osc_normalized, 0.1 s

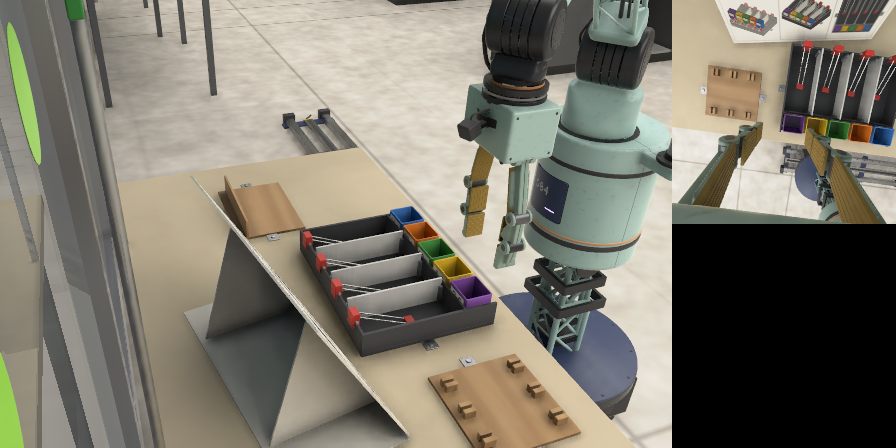R 614 434 182, 1 0 -100, 0 -100 0, 84. Camera 1158 1164 754, -30 -79 -53, -94 35 1

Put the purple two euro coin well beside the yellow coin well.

[0.000, 0.000, 0.000, 0.000, 0.000, 0.000, -0.25]
